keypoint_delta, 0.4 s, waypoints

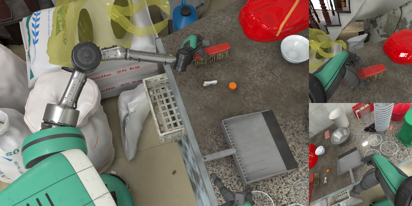R 168 964 146, -7 62 78, 86 44 -27, 96, tips 15 -12 123, 21 106 124, 4 106 125, -13 107 122, -28 104 102. L 144 1159 717, 61 77 16, 27 -1 -96, 58, tips 15 -9 125, 21 -83 126, 4 -81 125, -12 -82 122, -27 -84 109. Camera 2001, -5 92 38, 100 5 0

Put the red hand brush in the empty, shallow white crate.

R500500500 L508521503498500512504500487t500494500i500508500m500508500r500508500l500508500
